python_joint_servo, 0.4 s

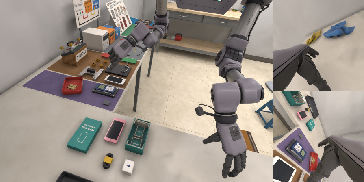R joints -34 -5 131 -39 -56 0, 288 -369 155, 3 -58 -81, 99 -8 9, 71, tips 15 -12 123, 26 105 125, 5 43 74, -11 40 65, -27 38 59. L joints 25 -8 78 152 72 -144, 619 152 97, 1 0 -100, -83 -55 -1, 96, tips 15 12 123, 26 -105 124, 5 -106 125, -16 -106 122, -40 -102 103. Torso joints 597. Base. Camera 942 -80 585, -74 -17 -65, -29 96 8
right.servo_j([-0.590, -0.080, 2.292, -0.681, -0.970, -0.002])
right.gripper.move(0.071)
right.move_thumb(0.015, -0.012, 0.123)
right.move_index(0.026, 0.105, 0.125)
right.move_middle(0.005, 0.043, 0.074)
right.move_ring(-0.011, 0.040, 0.065)
right.move_little(-0.027, 0.038, 0.059)
left.servo_j([0.432, -0.131, 1.364, 2.650, 1.256, -2.512])
left.gripper.move(0.096)
left.move_thumb(0.015, 0.012, 0.123)
left.move_index(0.026, -0.105, 0.124)
left.move_middle(0.005, -0.106, 0.125)
left.move_ring(-0.016, -0.106, 0.122)
left.move_little(-0.040, -0.102, 0.103)
torso.move(0.597)
base.move(0.000, 0.000, 0.000)

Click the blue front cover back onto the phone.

finish()
